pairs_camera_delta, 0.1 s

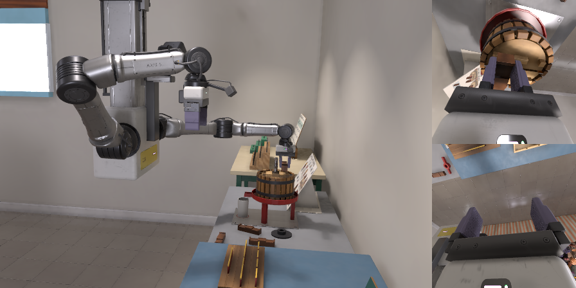R -55 -58 1084, -2 98 18, -16 17 -97, 94. L 349 106 1949, -2 98 18, -99 -4 13, 29. Base. Camera 749, 2 -98 -18

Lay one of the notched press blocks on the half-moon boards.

R: position x=+0 y=+0 z=+0 | L: position x=-2 y=+4 z=+10 rotation rx=-1.2 ry=+1.1 rz=-6.5 grip=-9 | base forward=+0 left=+0 turn_left=+0.0
